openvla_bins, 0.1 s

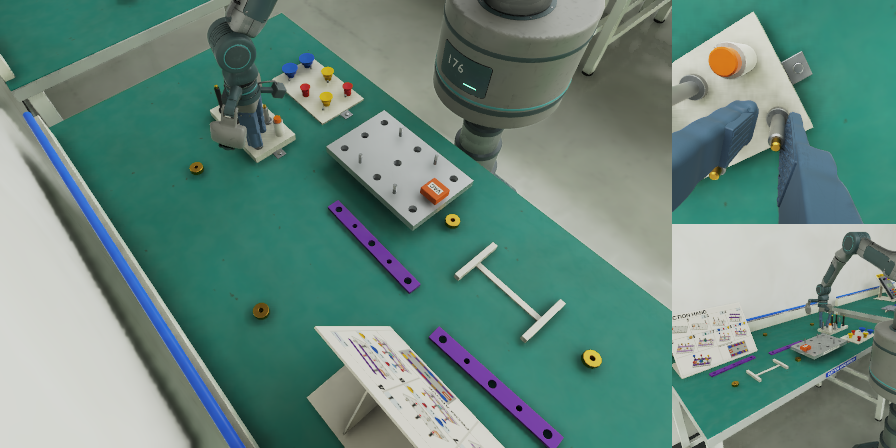R -183 -191 1067, 3 55 84, -10 83 -54, 24. Base. Camera 1652, -3 -54 -84

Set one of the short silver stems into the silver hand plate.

128 128 128 129 128 128 0 128 128 128
